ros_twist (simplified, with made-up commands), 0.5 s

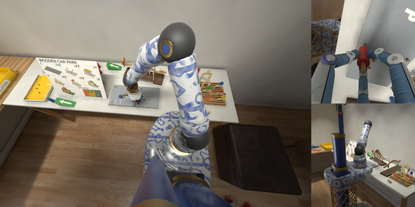R 312 312 86, -1 0 -100, 98 -18 -1, 17, tips 0 -16 145, 14 9 146, -14 9 146. Base. Camera -1 155 783, 40 3 -92, 7 -100 0

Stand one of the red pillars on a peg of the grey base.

twist: {linear: {x: 0.010, y: 0.001, z: -0.021}, angular: {x: 0.00, y: 0.00, z: 0.00}}
gripper: {position: 0.020}
thumb: {thumb_x: 0.000, thumb_y: 0.000, thumb_z: 0.000}
index: {index_x: 0.000, index_y: 0.000, index_z: 0.000}
middle: {middle_x: 0.000, middle_y: 0.000, middle_z: 0.000}
cmd_vel: {linear: {x: 0.000, y: 0.000}, angular: {z: 0.000}}
